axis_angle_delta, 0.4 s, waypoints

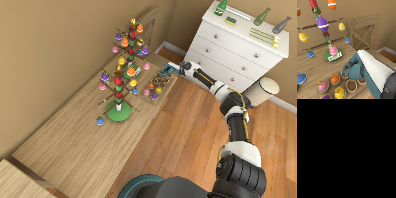R 435 -682 133, 47 47 -74, 71 -71 0, 0, tips 15 40 124, 17 51 125, 6 44 71, -10 40 63, -21 39 57. Base. Camera 286 13 904, 14 -52 -84, -86 -49 16

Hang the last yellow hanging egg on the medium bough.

position: -0.7 0.3 -0.7; rotation: 0.05 0.01 1.00 2.0; gripper: 0.9; thumb: 0.0 -1.7 0.1; index: -0.1 2.0 0.2; middle: 0.0 0.0 0.1; ring: 0.0 0.0 0.0; little: 0.0 0.0 0.1
